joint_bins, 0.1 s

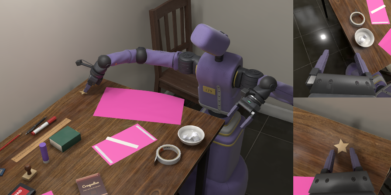R joints 102 82 -72 70 -120 81 50, 401 -554 29, 25 -48 -84, -89 -45 0, 38. L joints 114 79 -61 120 -81 75 15, 416 207 148, 63 -36 -69, -50 -87 0, 68. Torso joints 104. Camera 1533 495 1044, -69 -43 -58, -52 85 -1

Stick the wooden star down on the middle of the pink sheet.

127 126 128 123 129 124 124 133 128 128 128 128 128 128 128 254 128
